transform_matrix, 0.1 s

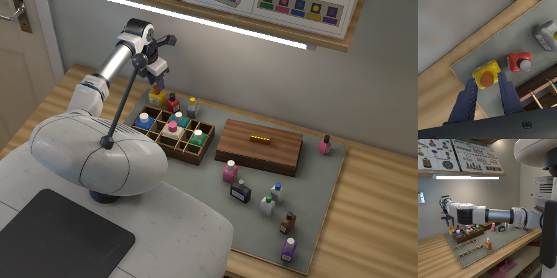R 814 368 97, 20 -5 -98, -23 -97 0, 30. Base. Camera -230 -414 1303, 58 33 -75, 51 -86 1
matrix: 0.953 -0.228 0.199 0.814 -0.222 -0.974 -0.051 0.368 0.206 0.005 -0.979 0.097; gripper: 0.030
base: 0.000 0.000 0.000

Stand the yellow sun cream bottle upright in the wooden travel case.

matrix: 0.955 -0.227 0.191 0.815 -0.222 -0.974 -0.049 0.368 0.197 0.005 -0.980 0.084
